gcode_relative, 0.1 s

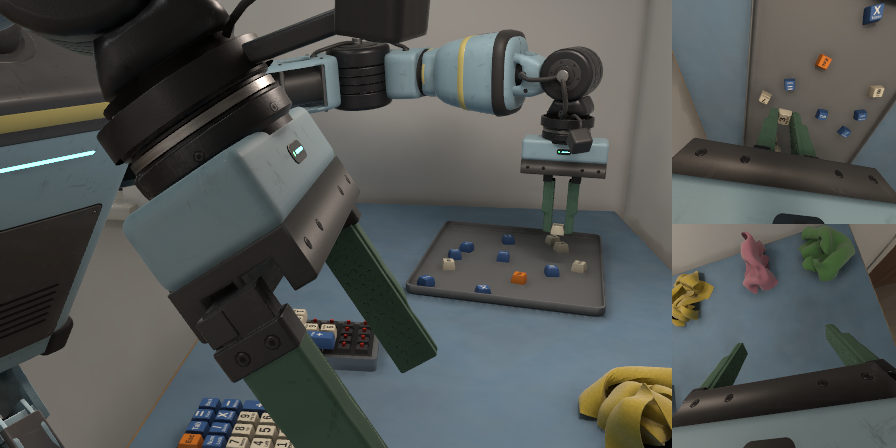R 690 -207 210, 52 22 -83, 39 -92 0, 110. L 553 570 70, 1 0 -100, -98 -22 -1, 18. Base. Camera 805 -443 363, -50 82 -28, 85 52 1

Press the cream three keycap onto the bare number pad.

T2 G91 G1 X-10.4 Y-24.8 Z-0.7 A0.0 B0.1 C1.0 S11.8
